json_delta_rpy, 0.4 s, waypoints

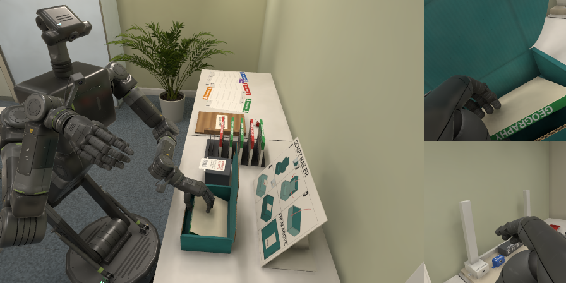R 461 -270 489, 75 33 -57, 62 -66 43, 96, tips 15 -12 123, 21 106 124, 4 106 125, -13 107 122, -28 104 102. L 553 -32 70, 30 -8 -95, -92 -30 -26, 43, tips 15 -15 124, 21 -73 125, 4 -73 125, -12 -74 122, -27 -75 109. Base. Camera 827 -668 877, -29 76 -58, 92 38 4

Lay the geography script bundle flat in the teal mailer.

{"right": {"position": {"x": 0.2, "y": 0.1, "z": 0.0}}, "left": {"position": {"x": 0.5, "y": -0.4, "z": -4.4}, "rotation": {"roll": -1.0, "pitch": 8.2, "yaw": 1.3}, "grip": 0.61, "thumb": {"thumb_x": 0.4, "thumb_y": 8.1, "thumb_z": -0.9}, "index": {"index_x": 0.0, "index_y": -7.9, "index_z": 0.0}, "middle": {"middle_x": 0.0, "middle_y": -7.0, "middle_z": 0.0}, "ring": {"ring_x": 0.0, "ring_y": -8.1, "ring_z": 0.0}, "little": {"little_x": 0.0, "little_y": -7.9, "little_z": 0.1}}}
